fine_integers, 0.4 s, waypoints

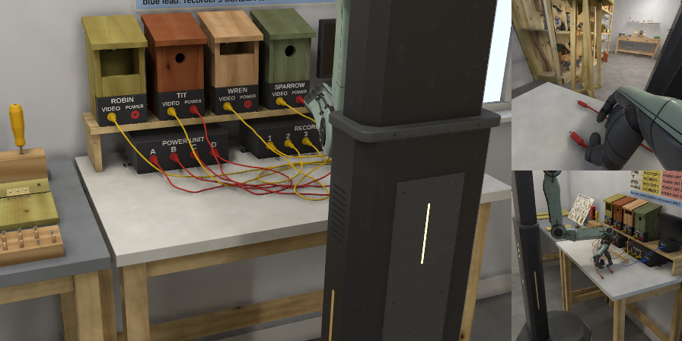R 312 -268 24, 8 -51 -86, -99 -15 0, 13, tips 22 34 129, 23 79 130, 8 52 89, -13 48 80. Base. Camera -967 624 630, 86 -35 -36, -38 -93 1
31223,-26756,2381,20670,-17815,5788,1264,2185,3367,12894,2325,7867,13049,827,5215,8928,-1339,4826,7982,0,0,0

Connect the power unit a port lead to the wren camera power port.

33778,-29213,831,20015,-18467,5539,1329,2181,3304,12896,2350,7918,13054,827,5209,8931,-1340,4816,7920,16,0,6
